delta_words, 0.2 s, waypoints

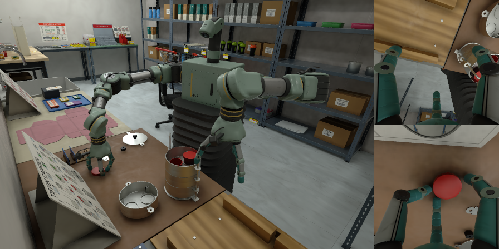R -356 634 810, 0 100 0, -25 0 97, 54, tips 0 -21 146, 58 33 147, -15 9 147. L 127 389 553, 0 100 0, -100 0 8, 142, tips 0 82 146, 71 -41 147, -71 -41 146. Base. Camera 1499, 2 43 90, 100 -4 0

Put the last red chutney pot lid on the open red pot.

R right 0 close 11t500503500i491495501m503498500 L right 0i499501500m501500500 B500500499
